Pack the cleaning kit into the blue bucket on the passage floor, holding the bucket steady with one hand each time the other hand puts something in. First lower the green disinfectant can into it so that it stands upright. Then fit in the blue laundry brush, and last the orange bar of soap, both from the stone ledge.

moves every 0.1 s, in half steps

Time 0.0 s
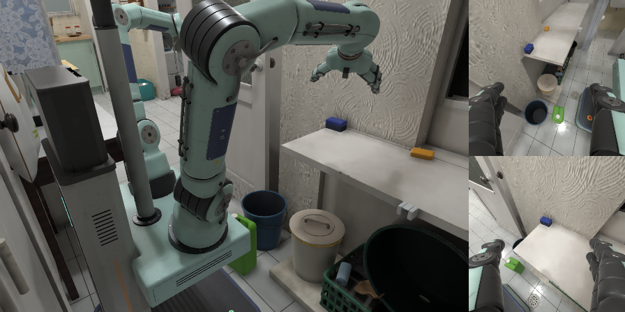C527 R581562483524562575593507465152t500408677i515590678m485590678e495518376 L482573594568565466454502411152t500592677i515409678m485409678e394517539

hold
R500504500 L500504500
R500516500e500518500 L500516500e500518500
R500534500e500536500 L500534500e500536500
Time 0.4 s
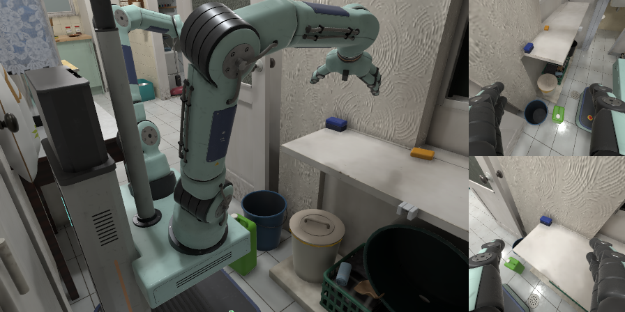C527 R581564483524562575593507465152t500408677i515590678m485590678e495519376 L482574595568565466454502411152t500592677i515409678m485409678e394518539

R500548500e500546500 L500546500e500546500
R500554500e500544500 L500554500e500544500
R500552500e500542500 L500552500e500542500
R500542500e500542500 L500542500e500542500
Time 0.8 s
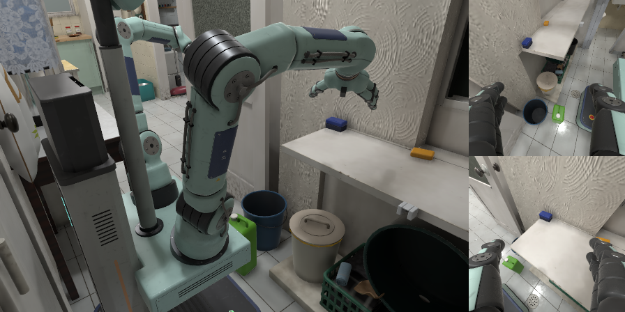C527 R581575483524562575593507465152t500408677i515590678m485590678e495528376 L482585594568564466454502411152t500592677i515409678m485409678e394528540

R500540500e500542500 L500540500e500542500
R500540500e500542500 L500540500e500542500
R500540500e500542500 L500538500e500542500
R500530500e500542500 L500528500e499542497
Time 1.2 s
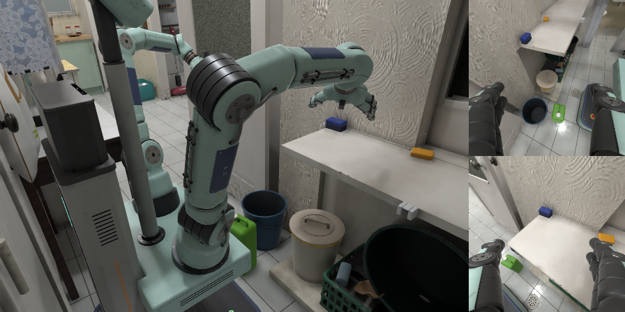C527 R581584483524562575593507465152t500408677i515590678m485590678e495537376 L482594595568565466454502411152t500592677i515409678m485409678e394537540

Re500526500 L500514500e499526497
hold
hold
hold
hold
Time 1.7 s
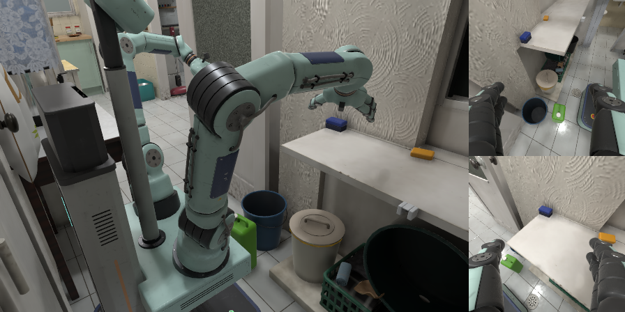C527 R581585483524562575593507465152t500408677i515590678m485590678e495540376 L482595595568565466454502411152t500592677i515409678m485409678e394540539

R487514494504498505500t500501500i500499500m500499500 L500512496t500499500i500502500m500502500
R471530487510496511500t500505500i500495500m500495500 L503524492502500501500t500495500i500505500m500505500
R453550481516494517500t500508500i500492500m500492500 L505536489t500492500i500508500m500508500
R443564479520492522500t500510500i500490500m500490500 L506546487503502502500t500490500i500510500m500510500
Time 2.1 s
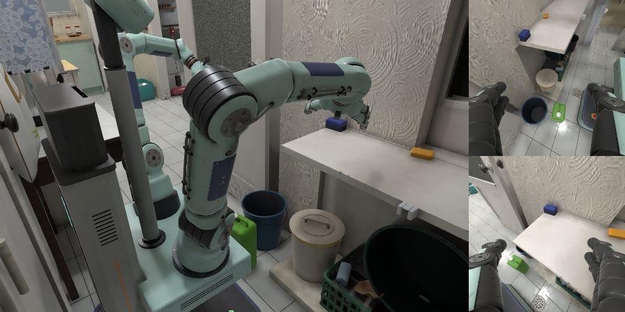C527 R575591481518558579593516468149t500413677i515585679m485585679e493542372 L482600593568565466454502411150t500587677i515415678m485415678e394540539

R436576482522490525500t500510500i500490500m500490500 L507558485505502503500t500489500i500510500m500510500
R433580487521490527500t500509500i500490500m500490500 L511566483505502503500t500491500i500510500m500510500
R433584494519490526500t500507499i500490499m500490499 L509568482505500503500t500493500i500510500m500510500
R435588502518490525500t500506499i500490499m500490499 L509570482507500504500t500495500i500511500m500511500
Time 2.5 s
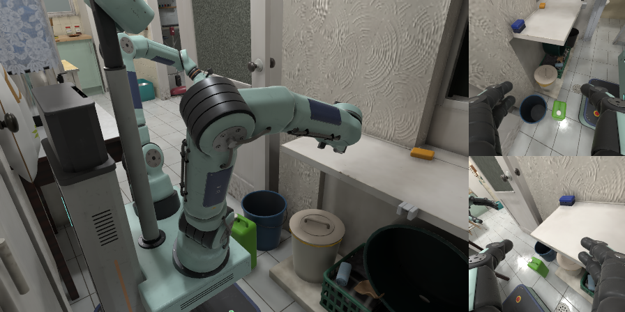C527 R561607478502547588590537478125t500425677i515572678m485572678e493544367 L484613590566567467452504412125t500575677i515427678m485427678e394540540

R439592512514490523500t500506500i500490500m500490500 L509570482506502506500t500494500i500511500m500511500
R445590517511492523500t500507500i500489500m500489500 L510568480506502506500t500493500i500511500m500511500
R453580523509494520500t500508500i500489500m500489500 L508560484506502506500t500493500i500511500m500511500
R462568523507494516500t500508500i500488500m500488500 L507552485506500506500t500492500i500511500m500511500
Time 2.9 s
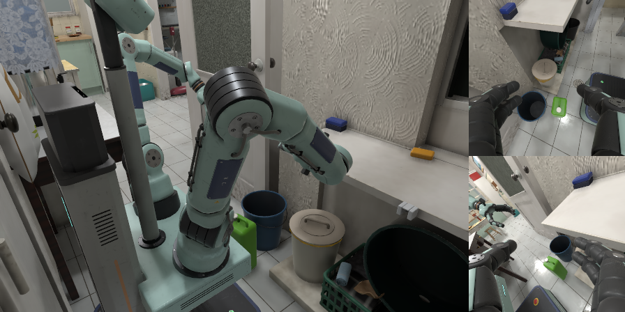C527 R550624481491539592584552486107t500431677i515561678m485561678e501542377 L486626586564571469451506413107t500569677i515439678m485439678e396540541

R466564524505494515500t500508500i500488500m500488500 L506548487504500505500t500492500i500511500m500511500
R470564529505496515500t500508500i500488500m500488500 L506548487505502503500t500491500i500512500m500512500
R473564533503496514500t500509500i500488500m500488500e568504610 L506548487505502503500t500491500i500512500m500512500
R473566535503496514500t500509500i500488500m500488500e574518597 L508550486506502506500t500491500i500512500m500512500
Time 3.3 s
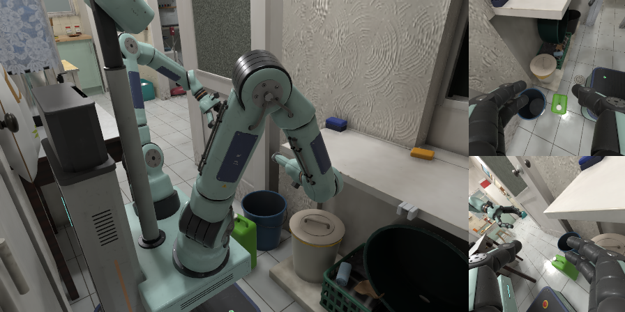C527 R542637487484534593579561491083t500441677i515547678m485547678e513540400 L487637584561574471450508414084t500559677i515452678m485452678e398541543

R471572539503496514500t500509500i500489500m500489500 L509552485506502506500t500491500i500512500m500512500
R473574544503498514500t500510500i500495500m500495500 L509556485506502506500t500491500i500511500m500511500
R475572548500498514500t500511500i500496500m500496500 L507558485507500507500t500490500i500505500m500505500
R477576552500498514500t500511500 L508560484507500507500t500489500i500504500m500504500
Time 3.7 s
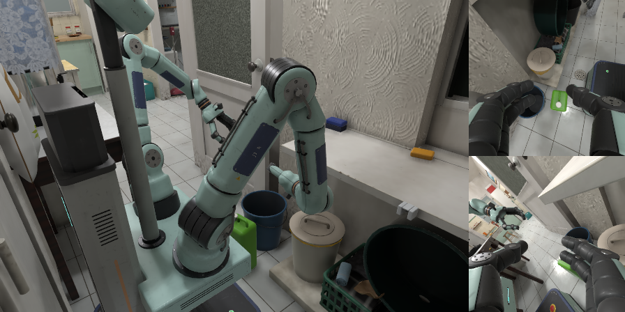C527 R536654497478530593571570495059t500454677i515536678m485536678e530548422 L489650580557578474449509415057t500547677i515467678m485467678e401542547

R478578559500498514500t500501500 L508564484506502509500t500489500
R480580563498500515500t500503499i500496499m500496499 L509568482508502510500t500499499
R484582568494502513500t500502500i500499500m500499500 L509568482510502511500t500497499i500504499m500504499
R486582569494502513500t500505500 L507568481508502510500t500497500i500500499m500500499
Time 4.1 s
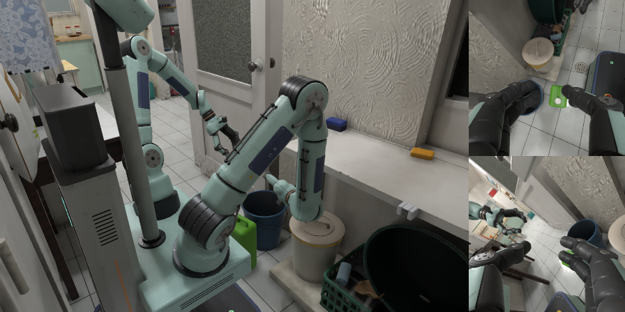C527 R532671510474528592563577494051t500460676i515533678m485533678e542563444 L491665576551583478447511416048t500539677i515469678m485469678e407544552

R488580573493502512500t500504500i500502500m500502500e516570597 L509570482508502510500t500495500
R493580573491504511500i500498500m500498500e502566595 L509570482510504511500t500495500i500498500m500498500
R494578574489506510500i500501500m500501500 L509568482510504511500t500498499i500502500m500502500
R494578574488508509500 L511570483512502512500t500495498i500505499m500505499
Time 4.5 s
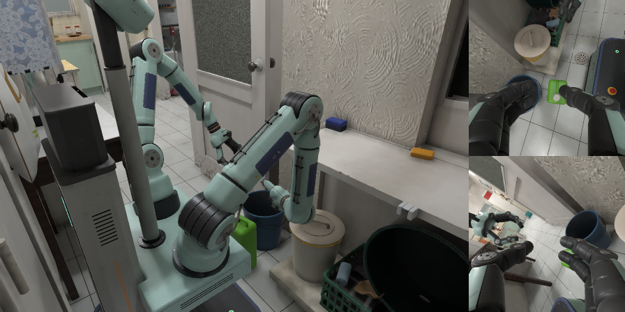C527 R530687524473530591557582490048t500463676i515534678m485534678e545578464 L492678573545587481444511418043t500534677i515469678m485469678e415548558

R498576576487508506500 L509570482512502512500t500499500i500499500m500499500
R500574575487510506500 L509570482512502512500i500498501m500498501
R502574577484512507500 L508568484510502514500i500497501m500497501
R507576577482512506500 L508570484510504514500
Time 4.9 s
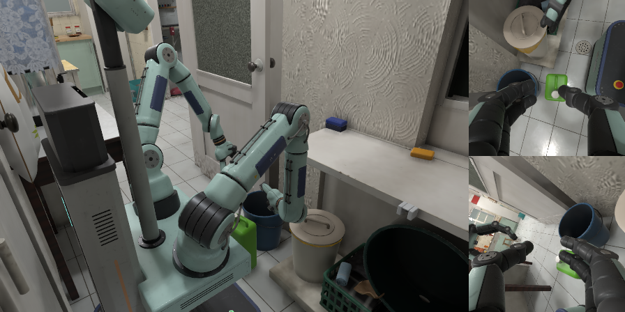C527 R529703540476537590551584479049t500463676i515535678m485535678e539590480 L494693570537592487442512420041t500533676i515469678m485469678e428553563

R508574578482514503500 L508570484510504514500
R511574577482516503500 L508570484510504514500
R512572576480518502500e439540561 L509568485512504515500
R515574575478518501500e436540557 L509570485512504515500
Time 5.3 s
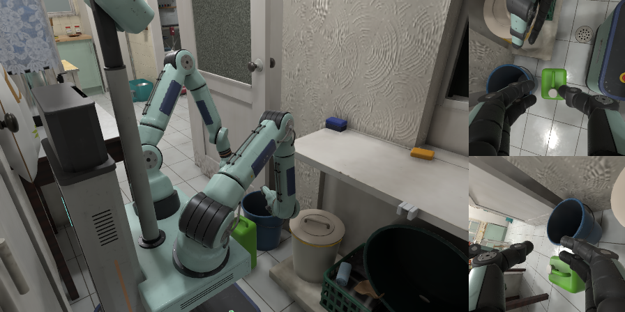C527 R531723558484548586544581462049t500463676i515535678m485535678e529601492 L496710566526596493437512423042t500533676i515469678m485469678e446560564

R516574576477520500500 L508570484512502515500
R520574574477522500500 L507568485514502516500
R522574570475522499500 L507562488512504515500
R526576565473524498500 L506556490510504514500
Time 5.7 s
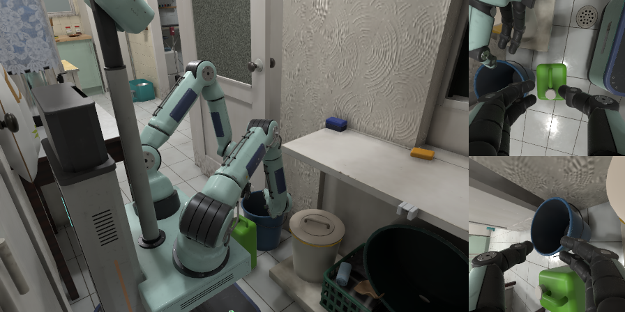C527 R535740573494562578537574444049t500463676i515535678m485535678e519612501 L497725563516599501434511426042t500533676i515469678m485469678e466570558

R526568556476524497500 L505548491510502511500
R526558545479522496500 L503540492508502510500
R523544535484516495500 L503532495506502509500
R518530525489512495500 L502524497504502505500
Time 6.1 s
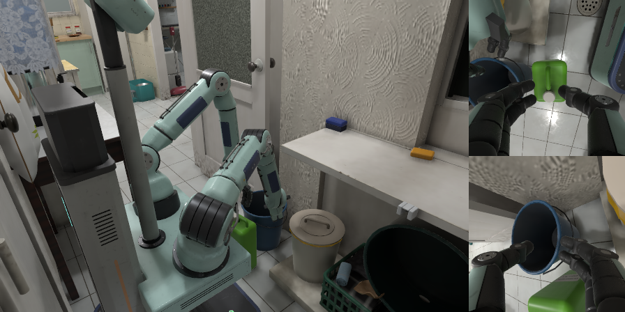C527 R540754582505573568529564429049t500463676i515535678m485535678e514622506 L498734562508599506432510427042t500533676i515469678m485469678e479577551

R512516515492508497500 L502514497503502502500
hold
hold
hold
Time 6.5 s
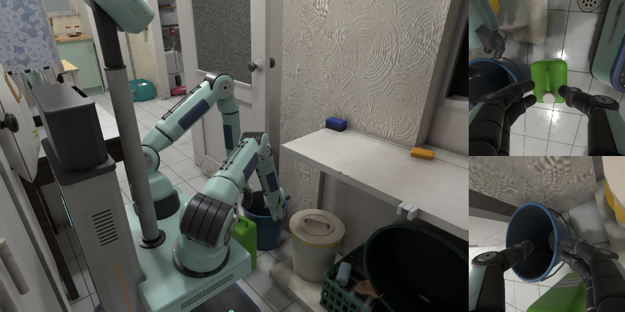C527 R542757584508575566527562426049t500463676i515535678m485535678e513625506 L498736562507599508431511428042t500533676i515469678m485469678e481579550

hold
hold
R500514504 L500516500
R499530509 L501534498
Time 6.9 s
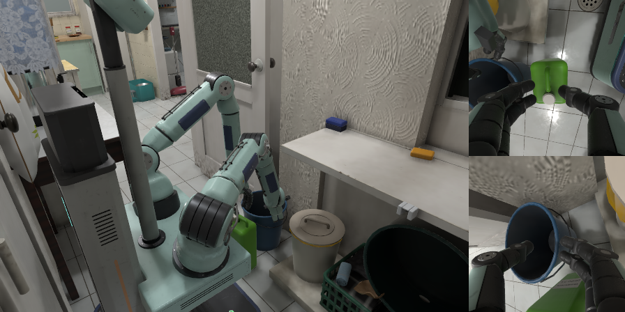C527 R542758584508575566527562426049t500463676i515535678m485535678e513626506 L498738562507599508431511428042t500533676i515469678m485469678e482580550

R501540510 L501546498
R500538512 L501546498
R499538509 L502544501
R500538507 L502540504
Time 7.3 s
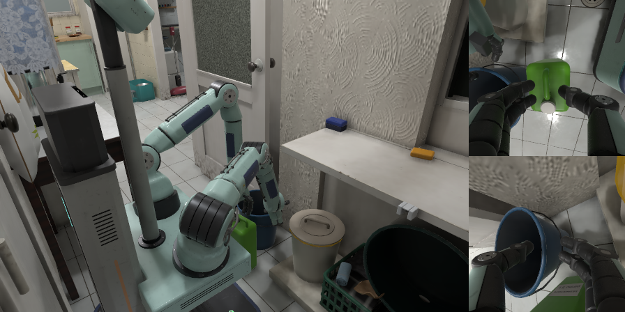C527 R542767587508575566527562426049t500463676i515535678m485535678e513635507 L499748562507599508431510428042t500533676i515469678m485469678e485589555

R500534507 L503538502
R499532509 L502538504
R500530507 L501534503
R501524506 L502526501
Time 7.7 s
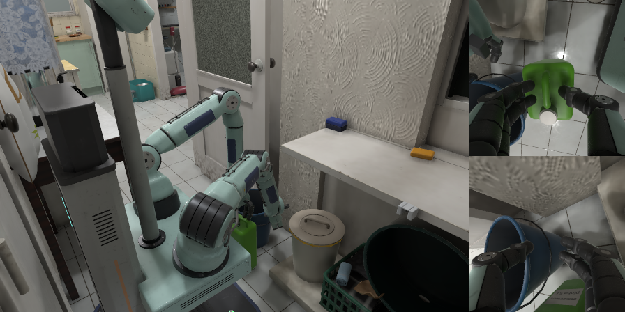C527 R542773588508575566527562426049t500463676i515535678m485535678e514643506 L499755562507599508431510428042t500533676i515469678m485469678e487597558

R501512503 L501514498
L500504500
hold
Rt500500501
R500498500 Lt500501501
R500480500
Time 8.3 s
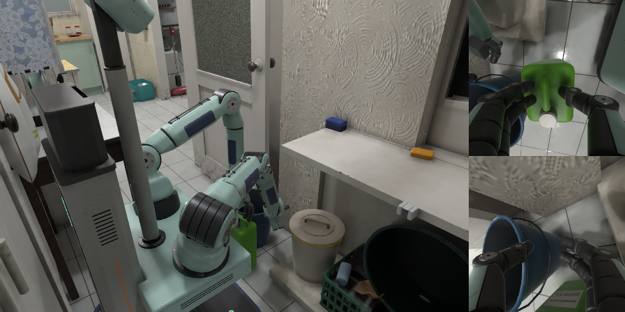C527 R542775588508575566527562426048t500464676i515535678m485535678e514645506 L499756562507599507431510428041t500532676i515469678m485469678e487598558

R497460501
R487444506500496500500 Lt500502501
R475444510498488499500
R461464518498480499500
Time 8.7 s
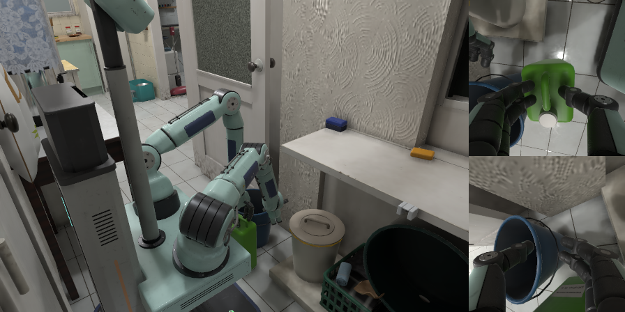C527 R539764590506575566530562427048t500464677i515535678m485535678e513634507 L499756562507599507431510428041t500533677i515469678m485469678e487598558

R455490519500476500500
R463514517500482500500
R476528516500490500500
R487540513 Lt500502500
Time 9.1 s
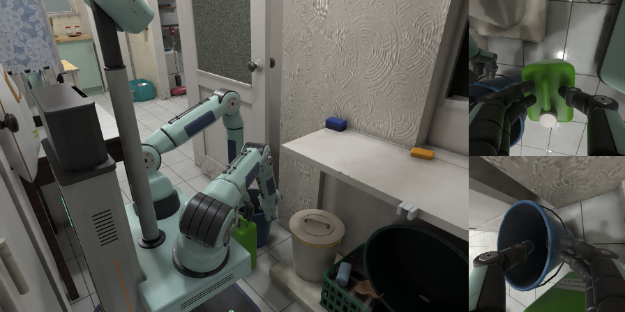C527 R531766593498575566540561431048t500464677i515535678m485535678e514637506 L499756562507599507431510428041t500533677i515469678m485469678e487598558

R495544511
R499540509
R500532507
R501518503
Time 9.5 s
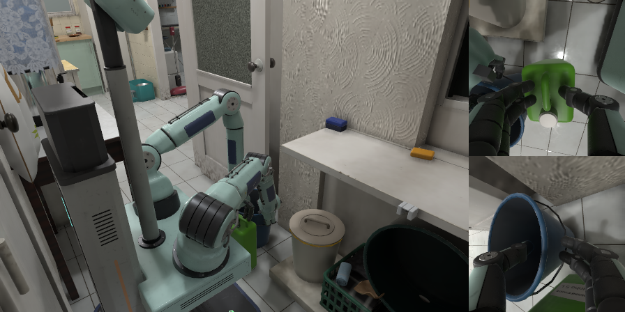C527 R531774595498575566540561432048t500464677i515535678m485535678e515647505 L499756562507599507431510428042t500533676i515469678m485469678e487598558

R499506502
hold
hold
Lt500500501i500502500m500502500
Lt500496500i500505500m500505500
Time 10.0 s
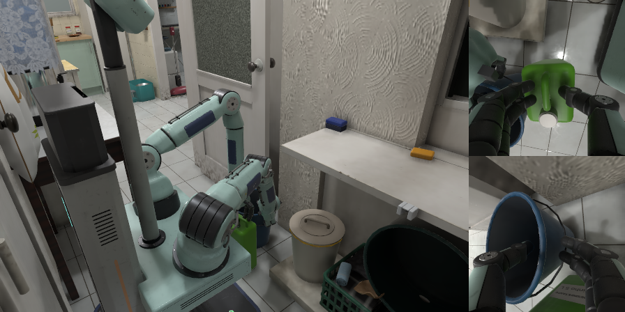C527 R530775596498575566540561432048t500464677i515535678m485535678e515648505 L499756562507599507431510428041t500533676i515469678m485469678e487598558

hold
Lt500495500i500505500m500505500
Lt500495500i500505500m500505500
Li500505500m500505500
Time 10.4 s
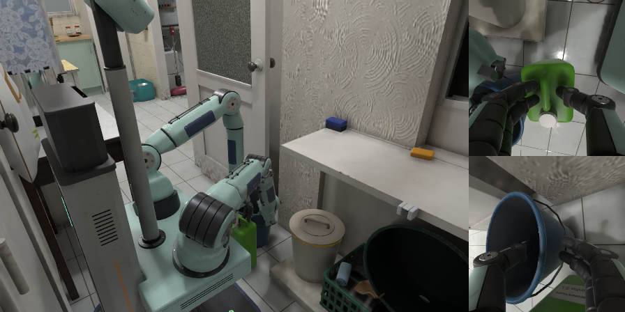C527 R530775596498575566540561432048t500464677i515535678m485535678e515648505 L499756562507599507431510428031t500528676i515475678m485475678e487598558

Lt500495500i500505500m500505500
Lt500496500i500505500m500505500
Lt500496500i500505500m500505500
Lt500496500i500505500m500505500
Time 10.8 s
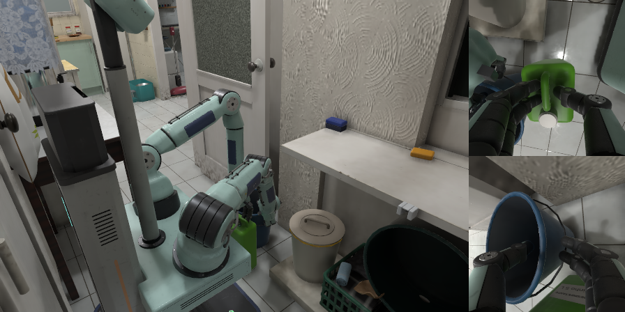C527 R530775596498575566540561432048t500464677i515535678m485535678e515648505 L499756562507599507431510428020t500523676i515480678m485480678e487599558

Lt500496500i500505500m500505500
Lt500496500i500505500m500505500
Lt500496500i500505500m500505500
Lt500496500i500505500m500505500
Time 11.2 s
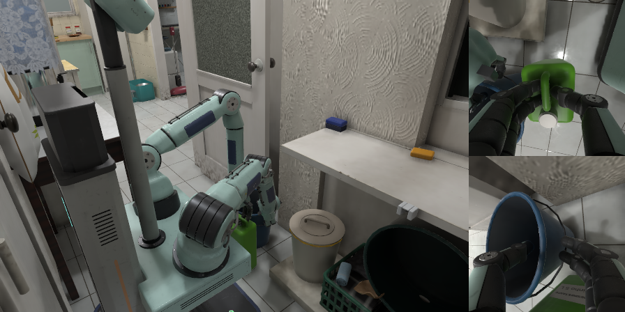C527 R530775596498575566540561432048t500464677i515535678m485535678e515648505 L499757562507599508431511428008t500518676i515487678m485487678e487599558

Lt500496500i500505500m500505500
Lt500496500i500505500m500505500
L500500500t500496500i500505500m500502500
Lt500496500i500501499m500500499
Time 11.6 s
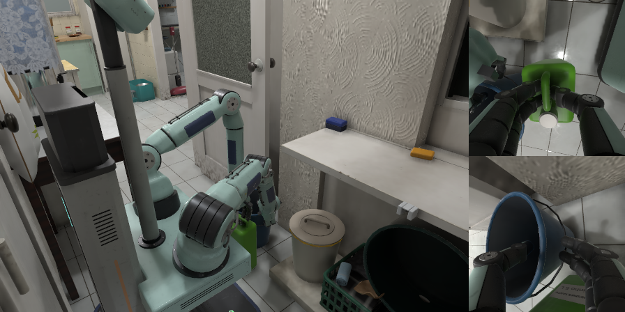C527 R530775596498575566540561432048t500464677i515535678m485535678e515648505 L499757562507599508431511428000t500513676i515491679m485490679e487599558

Lt500496500i500500499
Lt500498500i500502499m500501499
Lt500491495i500510496m500510496
Lt500481490i500519492m500519492
Lt500474484i500525488m500525488
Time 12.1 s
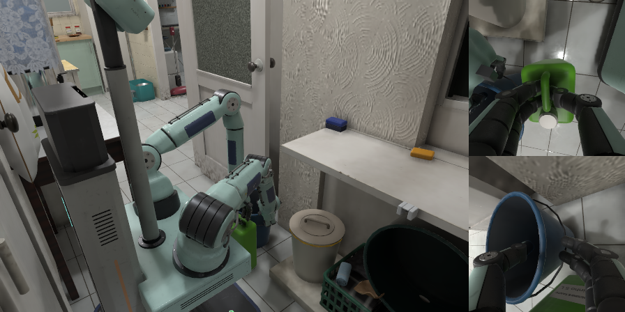C527 R530775596498575566540561432048t500464677i515535678m485535678e515648505 L499757562507599508431511428000t500509675i515494677m485493677e487599559

L500496500m500522489
L497486501i500521489
L496474502t500476486
L495464504i500521489m500521489
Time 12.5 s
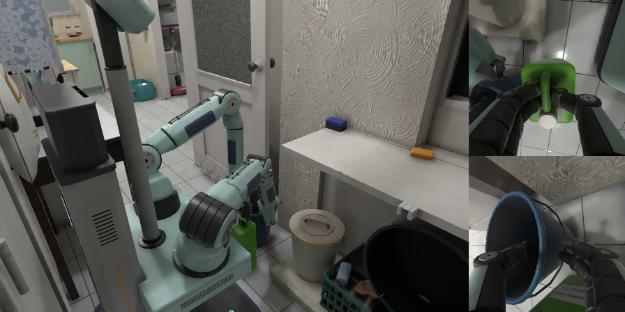C527 R530775596498575566540561432048t500464677i515535678m485535678e515648505 L499757563507599507431510428000t500508675i515495677m485493677e487599559

L498454503
L501444503
L501438503
L497414505
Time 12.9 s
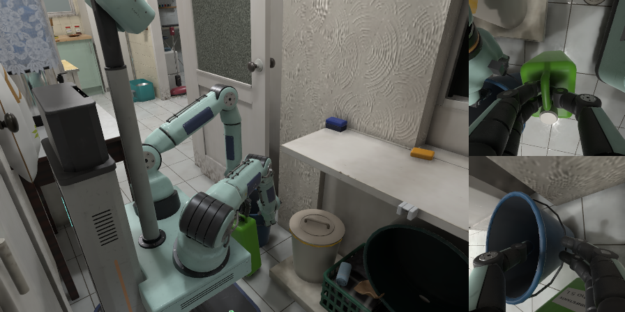C527 R530775596498575566540561432048t500464677i515535678m485535678e515648505 L498750563508599507431510428000t500509675i515496677m485492679e484594559

L495420504
L498442503
L497470501
hold
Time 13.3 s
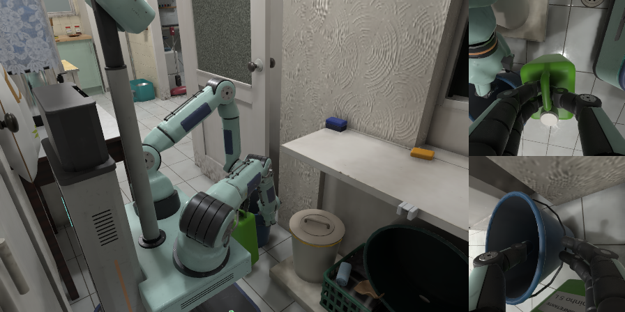C527 R530775596498575566540561432048t500464677i515535678m485535678e515648505 L497744564508599507432510428000t500509675i515495678m485493678e482586556

hold
Rt500503499i500499500m500499500 L497452498
Rt500506499i500495500m500495500 L490428501500498500500
L482400503500496500500
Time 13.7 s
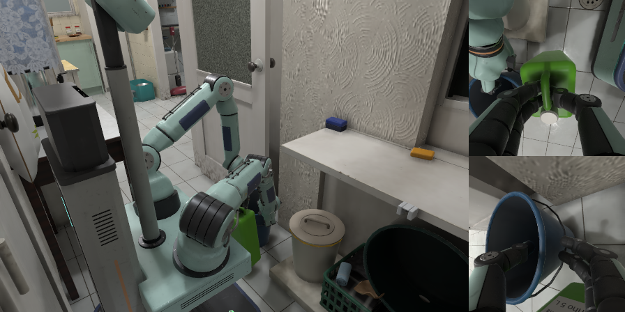C527 R530775596498575566540561432045t500466676i515534678m485534678e515648505 L497740564508599507432510428000t500509675i515496677m485493679e480582555

Rt500505500i500495500m500495500 L475386506502494501500
Rt500504500i500495500m500495500 L472374506503494499500
Rt500504500i500496500m500496500 L470368510503494499500
Rt500504500i500496500m500496500 L468368513
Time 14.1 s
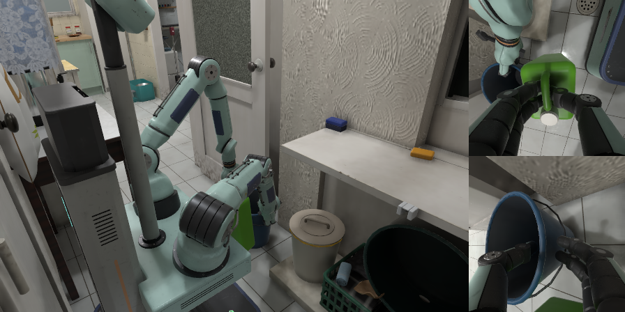C527 R530775596498575566540561432032t500473676i515527678m485527678e515648505 L490716566509599508435512425000t500509675i515495677m485493678e469563547

Rt500504500i500496500m500496500 L471400517502498501500
Rt500504500i500496500m500496500 L470404522500498500500
Rt500504500i500496500m500496500 L469392528500498500500
Rt500504500i500496500m500496500 L475370534e428430418
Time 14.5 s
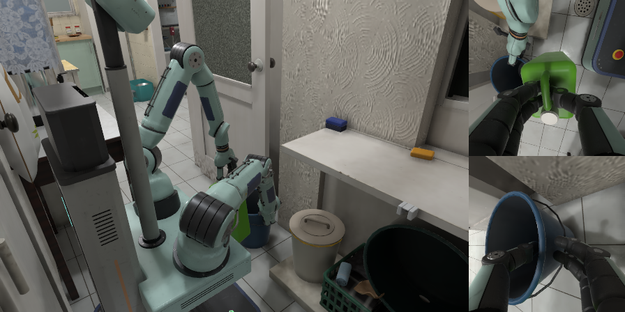C527 R530775596498575566540561432022t500477676i515522678m485522678e515648505 L483698571510599507436511424000t500509675i515496677m485493678e455550538

Rt500504500i500496500m500496500 L479372541502498501500e435442422
Rt500504500i500496500m500496500 L488380554
Rt500504500i500496500m500496500 L494386562503500502500
Rt500504500i500496500m500496500 L510396575504502500500
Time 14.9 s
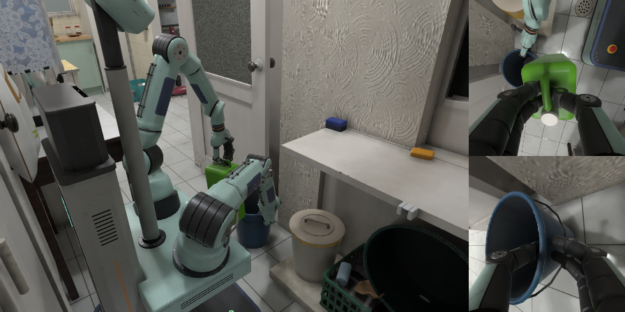C527 R530775596498575566540561432013t500482676i515518678m485518678e515648505 L481678582510599507437512423000t500509675i515496677m485493678e443541529

Rt500504500i500496500m500496500 L524406583503502499500
Rt500504500i500496500m500496500 L539420592503502499500
Rt500504500i500496500m500501500 L552434595503504499500
Rt500499500i500496500m500501500 L561420592503504499500
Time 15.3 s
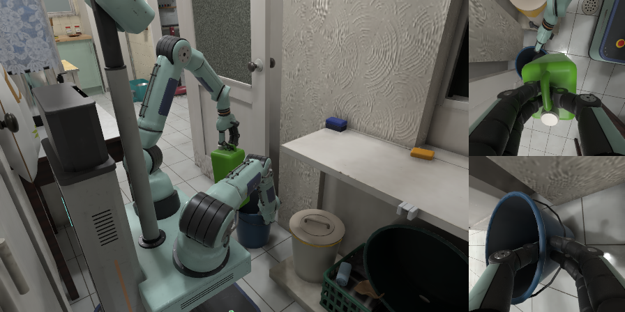C527 R530775596498575566540561432007t500486676i515514678m485517678e515648505 L489668601510599506435511425000t500509675i515496678m485493678e445543534

Ri500495500 L566432588503504499500
Rt500501500i500499500m500498500 L571454584504506498500
Rt500506498i500497498m500496498 L571484579504506498500e568556549
Rt500508497i500496498m500494498 L564486568502506497500e560556547
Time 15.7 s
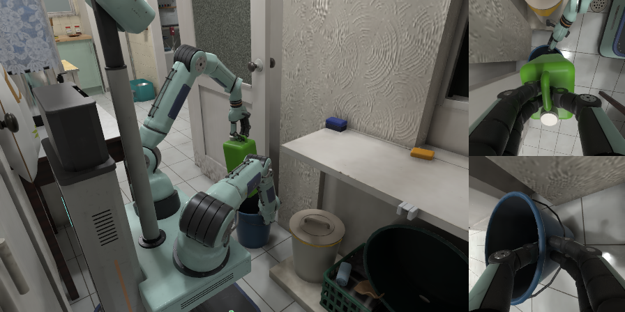C527 R531775596498575566540561431006t500485676i515512678m485516678e515648505 L502665616510599506433511427000t500509676i515496677m485493678e457553543

Rt500508497i500495498m500494498 L555480553e543546541
L540474539505504496500e525532532
R500496500502498501500i500495498 L528474527e515520521
Rt500507497 L513470513e504508512
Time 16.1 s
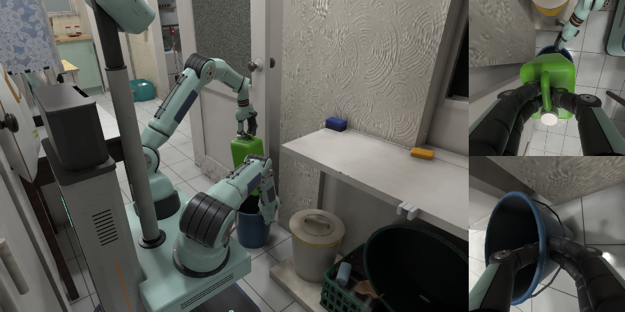C527 R531775596497575566540561431004t500487676i515512678m485515678e515648505 L511668626511599505430511429000t500509675i515496677m485493678e465562550

Ri500494497 L502466504e498498503
Rt500508497m500494498 Le494494501
hold
hold
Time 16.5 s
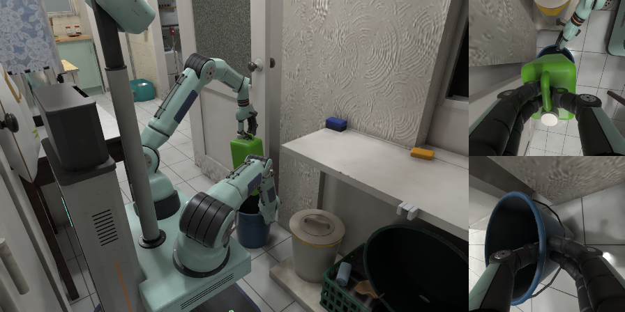C527 R530775596497576565540561432004t500487676i515512677m485515678e516648504 L511667626511599506431512429000t500509675i515496678m485493678e465562550

hold
R498494499m500493498
hold
hold
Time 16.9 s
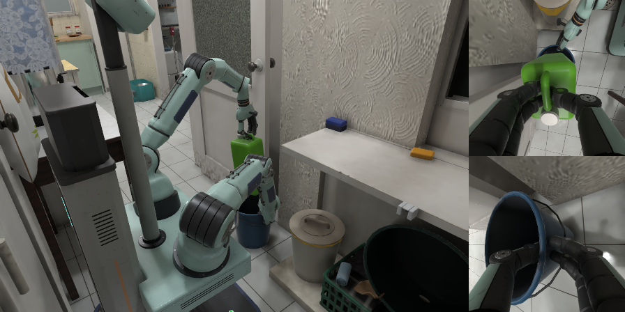C527 R530775596497576565540561431004t500487676i515512677m485515678e516648504 L512667626512599506431513429000t500509675i515496677m485493678e465562550

R500494500
hold
hold
L498490496
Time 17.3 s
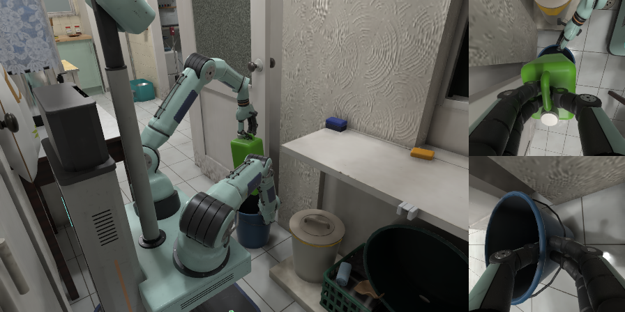C527 R530775596497576565540561431004t500487676i515512677m485515678e516647504 L512667626512599507431513429000t500509675i515496677m485493678e465562550

L499512494
L499540494
L499554494
L499560494
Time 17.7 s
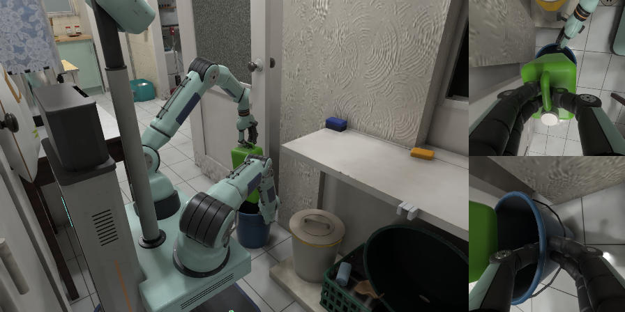C527 R530775596497576565540561431004t500487676i515512677m485515678e516647505 L512683626511599506431512429000t500509675i515496677m485493678e468567553

L497560493
L498556496
L499552494
L500546493
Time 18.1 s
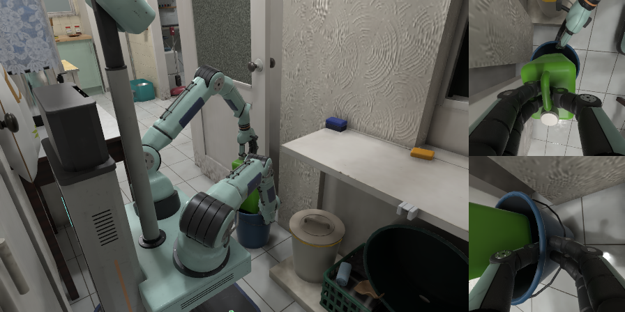C527 R530775596497576565540561431004t500487676i515512677m485515678e516647505 L512701625511599506431512429000t500509675i515496678m485493678e472575558

L500538493
L501534494
L504534493
L504534493
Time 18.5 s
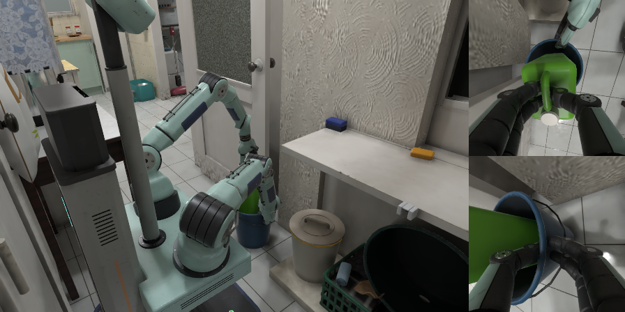C527 R530775596497576565540561431004t500487676i515512677m485515678e516647505 L512715624511599506431512429000t500509675i515496677m485493678e475583562

L505530491
L506524490
L510518487e515514495
L510516487e516514493
